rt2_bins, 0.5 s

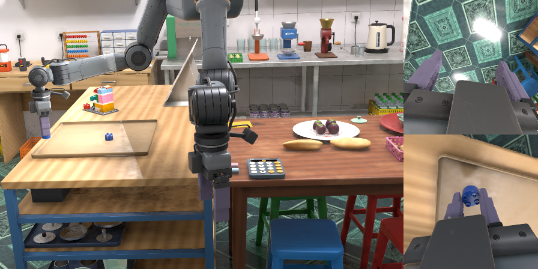R 531 -302 934, 1 0 -100, 13 -99 0, 30. L 203 737 1051, 0 0 -100, 0 -100 0, 94. Base. Camera 493 1680 1527, -26 -91 -31, -96 29 -3

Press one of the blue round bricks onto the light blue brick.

0 82 49 145 128 128 70 255 128 128 128 128 128 128 0 128 128 128
